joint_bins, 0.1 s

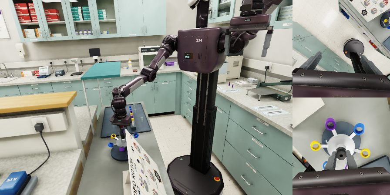R joints 47 5 -13 34 -51 -74 27, 625 -176 132, 0 0 -100, 48 -88 0, 26. L joints -7 144 20 100 -84 54 117, 421 354 608, 0 0 -100, 0 -100 0, 110. Torso joints 940. Base. Camera 1098 518 684, -66 -66 -36, -70 72 -5

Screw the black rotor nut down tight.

123 126 135 134 140 121 150 38 128 128 128 128 128 128 128 255 128 128 128 128
